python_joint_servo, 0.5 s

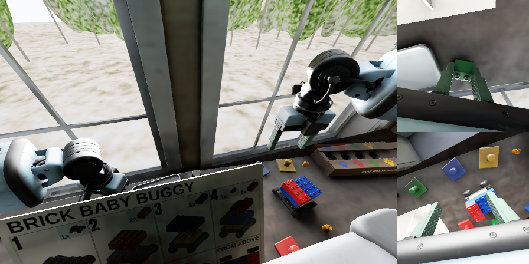R joints 141 70 -102 120 -79 94 60, 418 -343 981, -1 0 -100, -18 -98 0, 81. L joints 117 42 -103 111 83 -78 -132, 463 182 821, 0 0 -100, 38 92 0, 30. Torso joints 384. Base. Camera 203 -21 1293, 72 -18 -67, -25 -97 0
right.servo_j([2.466, 1.230, -1.788, 2.099, -1.372, 1.646, 1.045])
right.gripper.move(0.081)
left.servo_j([2.036, 0.731, -1.794, 1.943, 1.453, -1.355, -2.306])
left.gripper.move(0.030)
torso.move(0.384)
base.move(0.000, 0.000, 0.000)

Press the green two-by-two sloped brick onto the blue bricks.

right.servo_j([2.460, 1.229, -1.791, 2.099, -1.376, 1.641, 1.045])
left.servo_j([2.169, 0.752, -1.735, 1.983, 1.597, -1.458, -2.285])
left.gripper.move(0.000)
torso.move(0.386)
